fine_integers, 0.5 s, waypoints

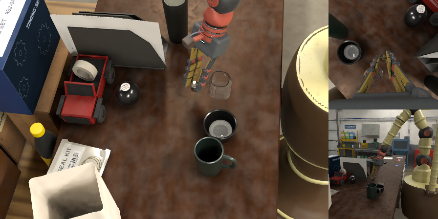R 457 97 72, 24 28 -93, 76 -65 0, 20. Camera 341 805 1149, 15 -49 -86, -98 -15 -9
45705,9667,7231,-26695,-12310,-5124,2028

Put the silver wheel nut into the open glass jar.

40626,8599,12523,-26670,-12318,-5064,1058
